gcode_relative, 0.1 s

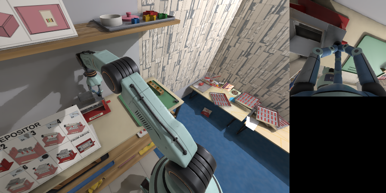R 644 15 1012, -1 3 -100, -33 -94 -3, 0, tips 0 -7 145, 7 3 145, -6 4 145. Base. Camera 30 155 1542, 49 -48 -73, -69 -72 0

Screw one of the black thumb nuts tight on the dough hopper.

G91 G1 X0.1 Y0.2 Z0.7 A-0.2 B-0.3 C12.3 S0.4
